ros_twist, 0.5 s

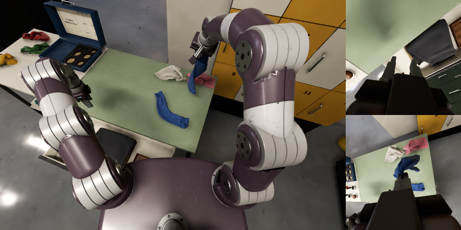R 603 -118 552, 52 5 -85, -33 -91 -25, 4. L 501 463 315, 1 0 -100, -94 -34 -1, 40. Base. Head 0 60. Camera 10 1 1025, 50 0 -87, 0 -100 0

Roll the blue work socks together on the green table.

right_twist: {linear: {x: 0.055, y: 0.131, z: -0.005}, angular: {x: -0.25, y: -0.24, z: 0.55}}
right_gripper: {position: 0.000}
left_twist: {linear: {x: 0.000, y: 0.000, z: 0.000}, angular: {x: 0.00, y: 0.00, z: 0.00}}
left_gripper: {position: 0.040}
cmd_vel: {linear: {x: 0.000, y: 0.000}, angular: {z: 0.000}}
head: {pan: 0.00, tilt: 0.00}
